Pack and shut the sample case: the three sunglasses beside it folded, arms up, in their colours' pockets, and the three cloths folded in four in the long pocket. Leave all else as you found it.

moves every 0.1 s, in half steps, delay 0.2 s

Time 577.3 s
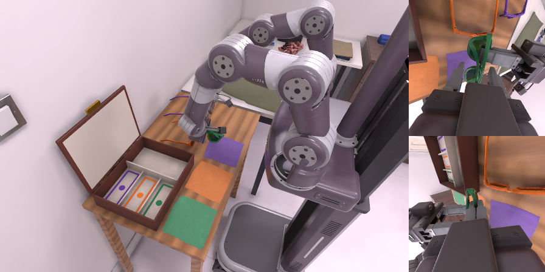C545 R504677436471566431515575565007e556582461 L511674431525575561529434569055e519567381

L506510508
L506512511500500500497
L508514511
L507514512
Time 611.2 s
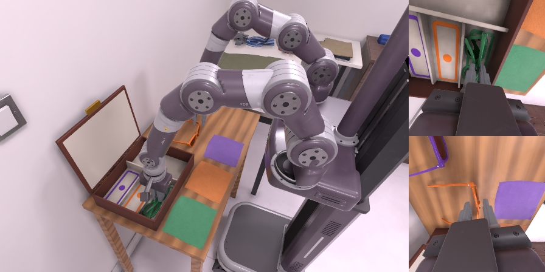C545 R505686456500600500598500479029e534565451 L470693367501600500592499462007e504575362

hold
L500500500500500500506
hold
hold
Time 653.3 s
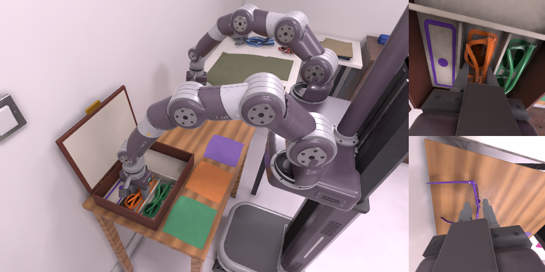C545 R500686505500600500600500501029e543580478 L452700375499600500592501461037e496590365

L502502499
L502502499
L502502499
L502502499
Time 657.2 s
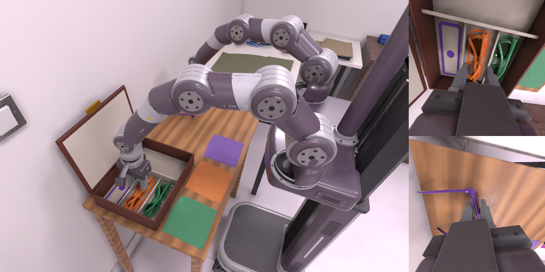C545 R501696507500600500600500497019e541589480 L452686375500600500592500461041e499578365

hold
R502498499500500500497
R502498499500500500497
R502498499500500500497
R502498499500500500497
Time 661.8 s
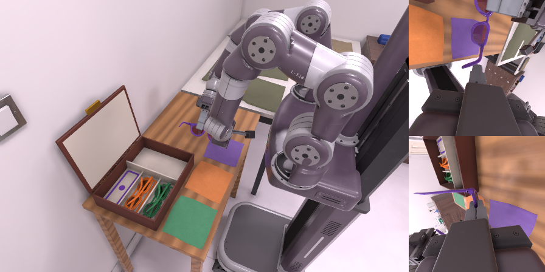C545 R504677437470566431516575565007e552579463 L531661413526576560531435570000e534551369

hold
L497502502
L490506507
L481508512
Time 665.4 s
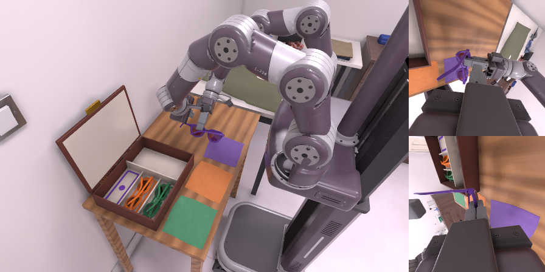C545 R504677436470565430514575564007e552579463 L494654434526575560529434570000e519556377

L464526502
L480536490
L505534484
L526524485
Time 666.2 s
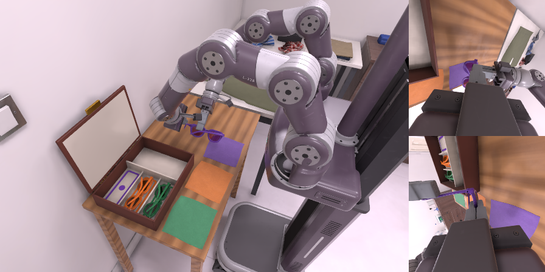C545 R504677436471565430514575564007e552579463 L492663432525575561529434569000e514563378

L550524503
L544528509
L534526512
L523520510
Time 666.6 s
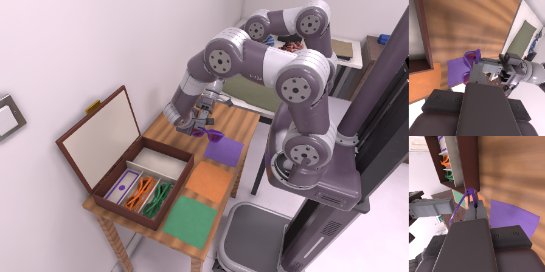C545 R504677436470565430514575564007e552579463 L501667433525575561529434570000e517563379

L509512506
hold
L502498499
hold
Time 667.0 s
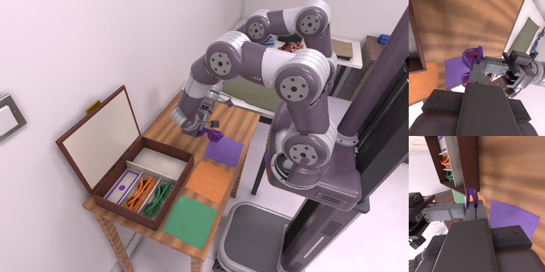C545 R504677436470565430514575564007e552579463 L505671435525575561529434570000e518566382

hold
hold
L501500502
hold
L503500500
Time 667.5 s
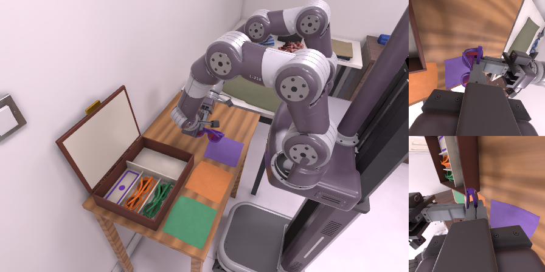C545 R504677436470565430514575564007e552579463 L505671435525575561529434570000e518566382

hold
hold
L503500500
hold
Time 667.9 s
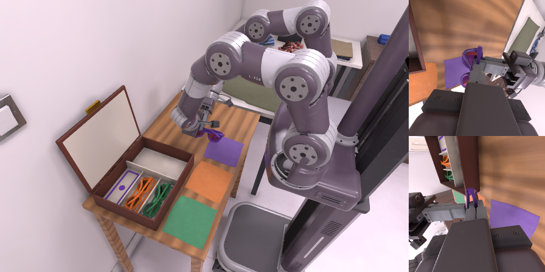C545 R504677436470565430514575564007e552579463 L505671435525575561529434570000e518567382

L503500500
L502498499
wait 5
L502496496500500500508
L503492490500500500522
L504490485
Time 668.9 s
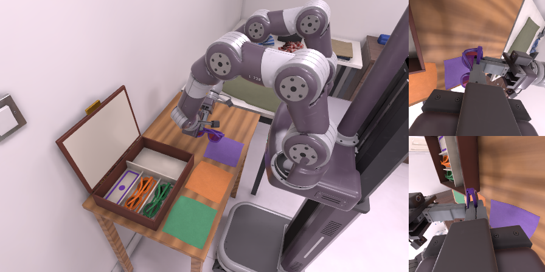C545 R504677436470565430514575564007e552579463 L505671435525575561529434570000e518567382

L508492481499500498513
L514496482
L519500486500500500515
L520504487
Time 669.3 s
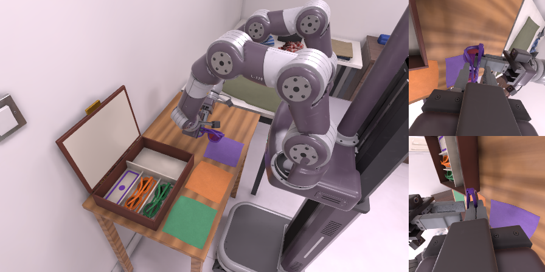C545 R504677436470565430514575564007e552579463 L506670433525575561529434570035e518565380

L520508490500500500504
L515512496
L511514504
L508516511
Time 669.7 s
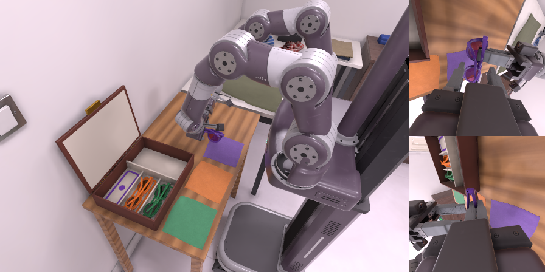C545 R504677436470565430514575564007e552579463 L509671430525576560529434570054e520565379

L510516513500500500497
L508516514
L507516512500500500497
L508516511
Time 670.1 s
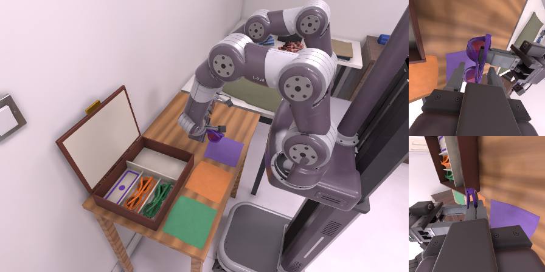C545 R504677436470565430514575564007e552579463 L511674432526576560529434570051e520567381

L507514512
L507512510
L505508506
L502504503
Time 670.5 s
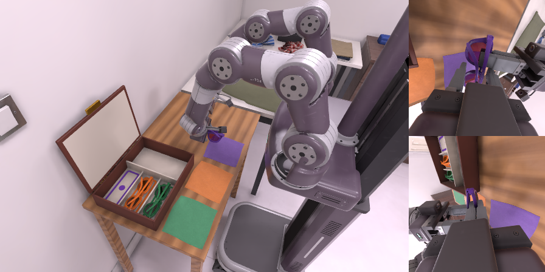C545 R504677436470565430514575564007e552579463 L512678435526576560529435570048e519571384

L503500500501500502497
L502498499501500502497
L502498499500500500500
hold
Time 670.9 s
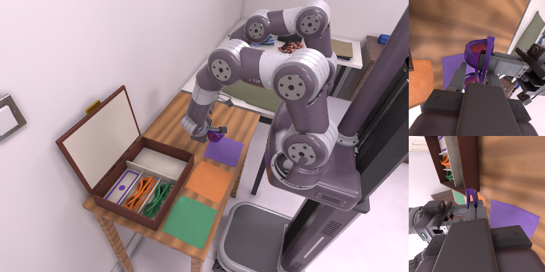C545 R504677436470565430514575564007e552579463 L513679436525575561529434570045e520572385

hold
L502498499500500500497
hold
L500498497500500500497
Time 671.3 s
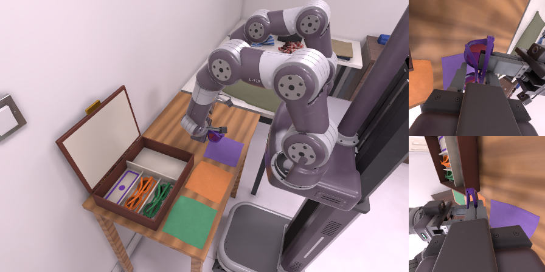C545 R504677436470565430514575564007e552579463 L513679436526576560529434570045e520572385

hold
L502498499500500500497
hold
hold
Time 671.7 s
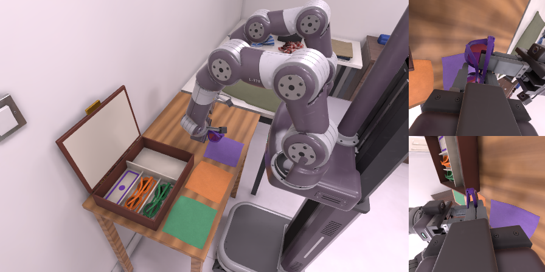C545 R504677436470565430514575564007e552579463 L513679436526576560529435570039e519572385

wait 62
R502500499
R502500499500500500503
hold
R501500502
hold
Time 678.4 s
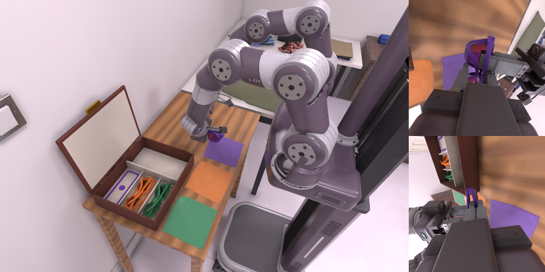C545 R504677436471565430515575564009e552579463 L513679436526576560529435570037e520572385

hold
R502496503
R506490508
R509484516
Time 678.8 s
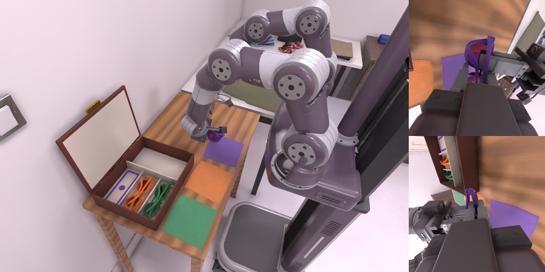C545 R504678437471565430515575564009e552580463 L513679436526576560529435570037e520572385

R511478522
R514474525e505478516 Le500500497
R514476525
R508484514
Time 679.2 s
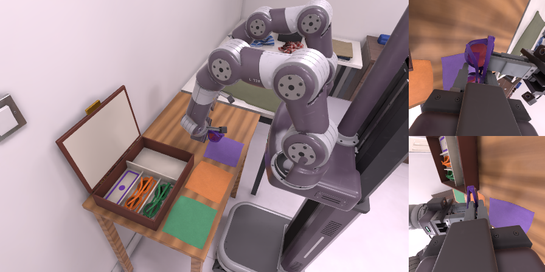C545 R506674440470565430515575564009e554577465 L513679436526576560529435570038e520572385

hold
hold
hold
hold
hold
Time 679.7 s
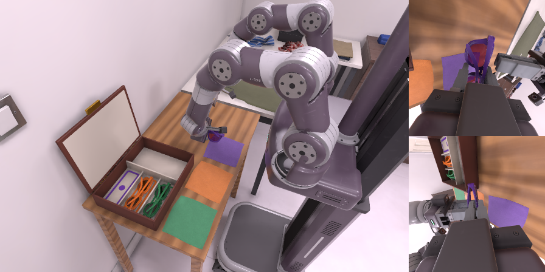C545 R507672443470565430515575564009e554574467 L513679436526576560529435570037e520572385

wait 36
R507500500504500499505 L494496492498506504500
R511500502506500498500 L487494482498512507500
R517502502509502496500 L477490472497518512500
R521504502512502493503 L470488467494524515500
R524504499514502492500 L465486464493528518500
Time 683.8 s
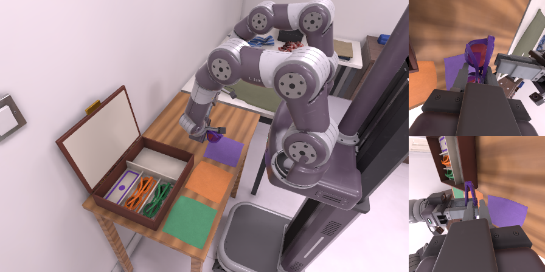C545 R508672443471567432515574566014e555573466 L511679435526577558533436569037e519571384

R523504500515502494503 L465488464493528518500
R521506502515502494500 L465488464494528515500
R521506502514502492503 L465488466492526516500
R522506499514502492500 L462492466493526518500
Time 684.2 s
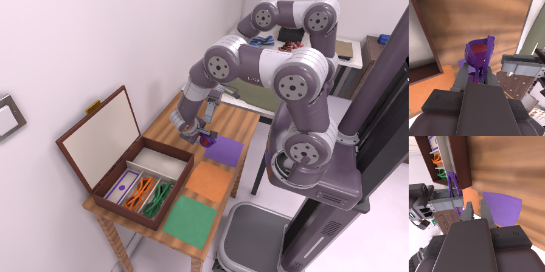C545 R512673444473574439519566572020e557569464 L504677427527582550553444564037e516568381

R520506497515502494503 L463494468493528518500
R520508497515502494500 L462496466492528516500
R519508496514502492500 L461496464492528516500
R518508494514502492500 L457500462492526516500
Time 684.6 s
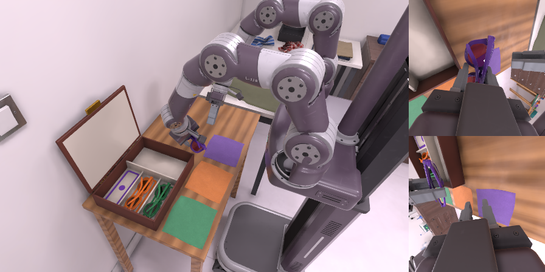C545 R516675444476582447524557578026e559566461 L497675420526587541570454554037e514566379

R519510496514502492505 L451500462493526518500
R521510494514502492500 L451502462495528516500
R520510493515502494500 L448500461493528518500
R521512492515500494500 L448500461492528516500
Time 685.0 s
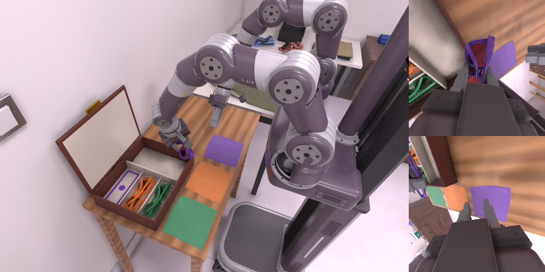C545 R520677443480588456528548583031e559564457 L487675413523592531584465541037e511566377

R521514492514500492505 L445500464493526518500
R518514491512502493500 L445502464493526518500
R518516491512502493503 L445502464493526518500
R518516491515502494500 L446502465492528516500
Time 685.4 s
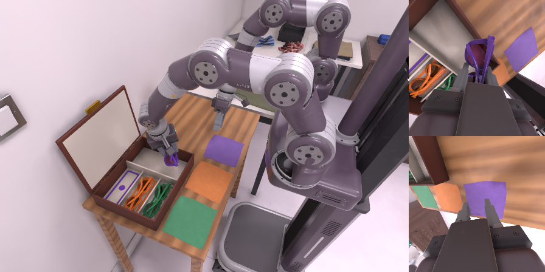C545 R524680442484593466531537588036e559563453 L476676405518596523594476524037e508568374

R518516491515502494500 L446502468493528518500
R517516490514502492500 L446502468493526518500
R516518488512502493505 L446502468493526518500
R515520486514502495500 L446502468493528518500
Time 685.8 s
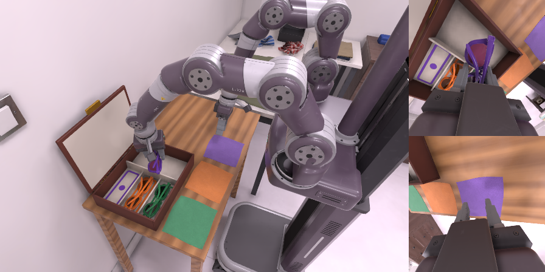C545 R528684440489596476534526590039e557563449 L464676397511598516599489505037e505570372

R513518488515502494500 L446504468493528518500
R513520488514502492500 L446504471493526518500
R513522488512502493505 L443508470493526518500
R514522485514502495500 L440516470494526515500
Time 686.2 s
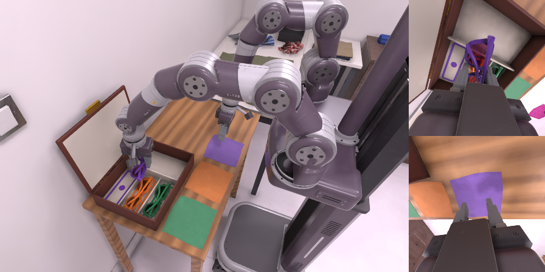C545 R531688438493599486536515592044e553564444 L453677390501600510599500486037e502573370

R514520485514502495500 L440526470494524515500
R508518487511502494500 L449526476495518514500
R507514490509500496500 L465520484497512510500
L482510493
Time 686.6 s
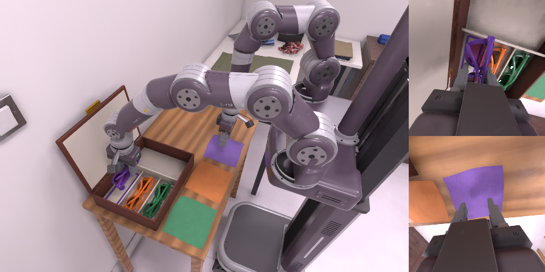C545 R534693435499600498538503592049e545567436 L439682383491599506593510466037e497582367

L496502498500502503500
hold
hold
hold
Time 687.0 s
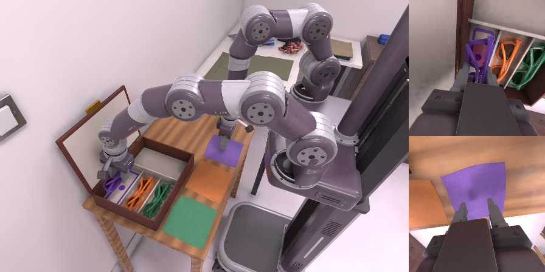C545 R534694434500600501538499592049e543568434 L435684382489599505592512462037e496585367

hold
R501500502 L502498503
hold
hold
hold
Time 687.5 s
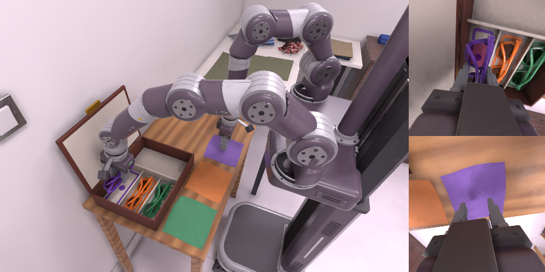C545 R534694434500600501538499592049e543568435 L435684382488599505592513462037e496585367

hold
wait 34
L501504502
L500510503
L498518501
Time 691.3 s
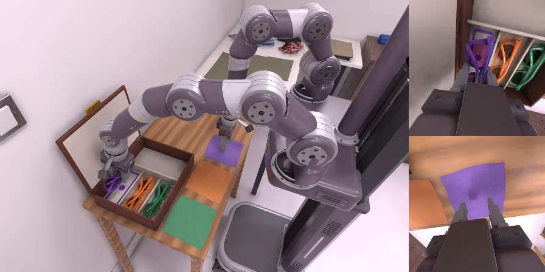C545 R534694434500600501538500592049e543568435 L435685382488599505592513462037e496585367

L497524502498500501500
L498528501
L497526502
L498520501500500500500
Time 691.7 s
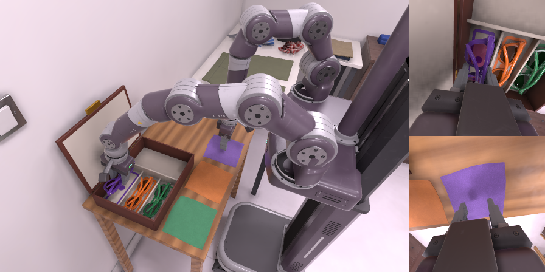C545 R534694434500600501538500592049e543568435 L434689382488599505592513462037e495588367

L501516502
hold
hold
hold
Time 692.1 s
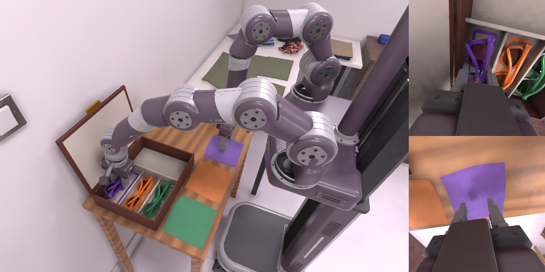C545 R534694434500600501538500592049e543568435 L434694383489599504592512462037e494593368

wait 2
L503498500
L503500500
L503504500
L502504499
L502504499
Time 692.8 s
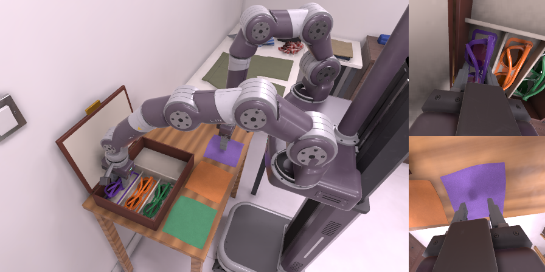C545 R534695434500600501538500592049e543568435 L434694383489599505592512462037e494594368

L503504500
L501504502
L501504502
L503504500
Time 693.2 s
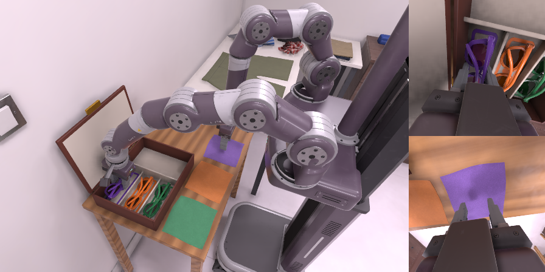C545 R534695434500600501538500592049e543568435 L434695382489599505592512462037e493595368

L503504500
L503504500
L501504502
L503504500
